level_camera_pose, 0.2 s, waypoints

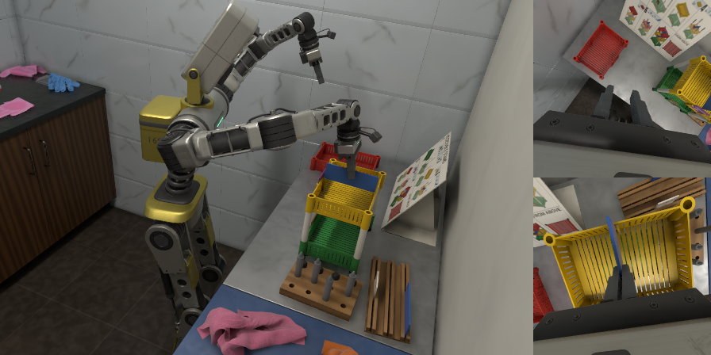R 322 662 1138, 23 97 -10, -38 0 -93, 3. L 241 496 1536, 42 91 1, 3 0 -100, 30. Base. Camera 936, 4 52 85, 100 -9 0
R581665535523597490462500407003 L560624634542591501503500400030 B500500500

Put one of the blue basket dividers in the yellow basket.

R581666535523597490462500407000
